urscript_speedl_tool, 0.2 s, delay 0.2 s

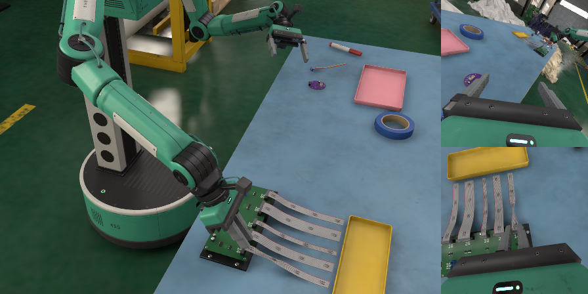R 53 782 674, 50 84 -20, -35 -1 -94, 13. L 236 741 1443, 10 32 -94, -95 -25 -18, 110. Camera 841, 0 62 79, 100 0 0

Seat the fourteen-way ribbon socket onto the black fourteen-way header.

speedl(in_tool([-0.005, -0.002, 0.006, 0.00, 0.00, 0.00]), a=5) # right
rq_move(226) # right
speedl(in_tool([0.000, 0.000, 0.000, 0.00, 0.00, 0.00]), a=5) # left
rq_move(0) # left
